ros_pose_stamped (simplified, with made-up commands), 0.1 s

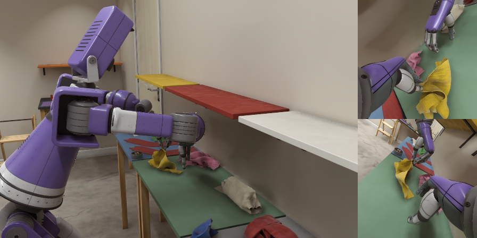R 503 123 73, 1 4 -100, 25 97 4, 66, tips 15 6 125, 21 87 126, 4 87 125, -13 87 121. L 469 306 96, -3 1 -100, -92 40 3, 0, tips 15 -37 125, 22 -50 125, 4 -47 126, -12 -47 122. Base. Camera 17 -1287 605, 31 93 -22, 95 -32 -2
right_pose: {position: {x: 0.5030, y: 0.1231, z: 0.0728}, orientation: {x: 0.127, y: 0.992, z: 0.020, w: 0.002}}
right_gripper: {position: 0.0656}
right_thumb: {thumb_x: 0.0149, thumb_y: 0.0064, thumb_z: 0.1246}
right_index: {index_x: 0.0211, index_y: 0.0869, index_z: 0.1258}
right_middle: {middle_x: 0.0038, middle_y: 0.0871, middle_z: 0.1251}
right_ring: {ring_x: -0.0127, ring_y: 0.0875, ring_z: 0.1212}
left_pose: {position: {x: 0.4685, y: 0.3062, z: 0.0958}, orientation: {x: 0.548, y: -0.836, z: -0.012, w: 0.009}}
left_gripper: {position: 0.0000}
left_thumb: {thumb_x: 0.0151, thumb_y: -0.0373, thumb_z: 0.1255}
left_index: {index_x: 0.0218, index_y: -0.0495, index_z: 0.1254}
left_middle: {middle_x: 0.0043, middle_y: -0.0474, middle_z: 0.1257}
left_ring: {ring_x: -0.0123, ring_y: -0.0473, ring_z: 0.1219}
base: {forward: 0.0000, left: 0.0000, turn_left: 0.000}

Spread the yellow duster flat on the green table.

right_pose: {position: {x: 0.5025, y: 0.1489, z: 0.0658}, orientation: {x: 0.093, y: 0.996, z: 0.011, w: 0.002}}
right_gripper: {position: 0.0658}
right_index: {index_x: 0.0210, index_y: 0.0871, index_z: 0.1258}
right_middle: {middle_x: 0.0038, middle_y: 0.0873, middle_z: 0.1251}
right_ring: {ring_x: -0.0127, ring_y: 0.0877, ring_z: 0.1213}
left_pose: {position: {x: 0.4677, y: 0.3253, z: 0.0992}, orientation: {x: 0.545, y: -0.838, z: 0.002, w: -0.001}}
left_gripper: {position: 0.0003}
left_thumb: {thumb_x: 0.0161, thumb_y: -0.0516, thumb_z: 0.1209}
left_index: {index_x: 0.0206, index_y: -0.0422, index_z: 0.1228}
left_middle: {middle_x: 0.0044, middle_y: -0.0439, middle_z: 0.1238}
left_ring: {ring_x: -0.0123, ring_y: -0.0478, ring_z: 0.1218}
base: {forward: -0.0001, left: 0.0001, turn_left: 0.000}
